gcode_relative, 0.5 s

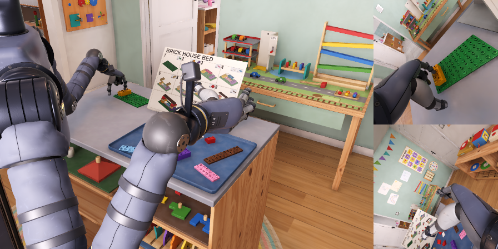R 443 -242 1174, 40 92 3, 90 -39 -19, 96, tips 15 -12 123, 21 106 124, 4 106 125, -13 107 122, -28 104 102. L 402 701 823, -2 10 -99, -92 -40 -2, 52, tips 15 -1 124, 16 -93 125, 7 -44 74, -10 -40 66, -21 -39 59. Base. Camera 123 -782 1421, 36 80 -47, 92 -40 2

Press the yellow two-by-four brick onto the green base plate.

T2 G91 G1 X0.1 Y-0.1 Z29.3 A0.0 B0.0 C0.0 S51.4
T2 M100 (index) -1.8 -2.1 0.0
